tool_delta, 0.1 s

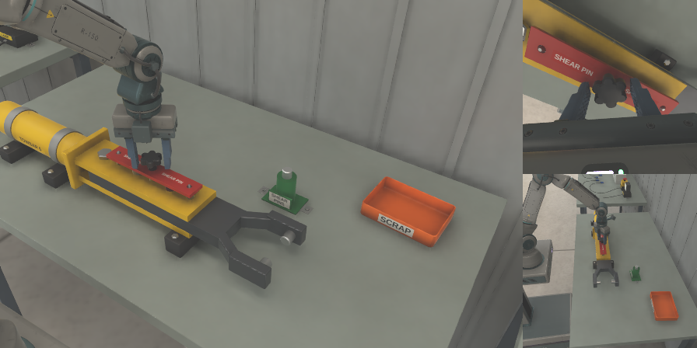R -201 615 794, 0 100 0, 100 0 1, 53. Base. Camera 764, 2 63 78, 100 -3 0

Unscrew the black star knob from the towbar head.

R500500500500500499460 B500500500
